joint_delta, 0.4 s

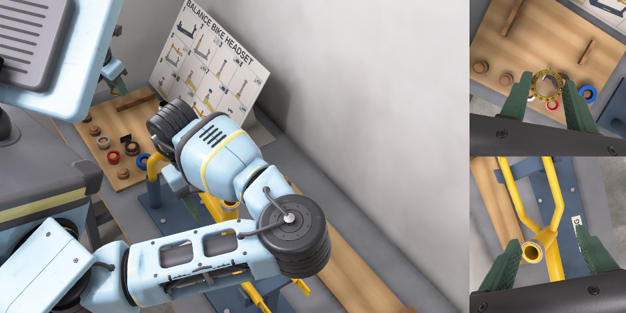R joints 135 45 -97 133 -86 101 16, 381 -218 335, 18 -27 -95, -92 31 -26, 65. L joints 92 55 -70 103 -116 81 48, 562 310 204, 31 1 -95, 3 -100 0, 37. Torso joints 427. Base. Camera -160 -758 1276, 51 46 -73, 68 -73 2

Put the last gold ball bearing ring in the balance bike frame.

R502501501500501501500500 L604480523525588595468463 T499 B500500500
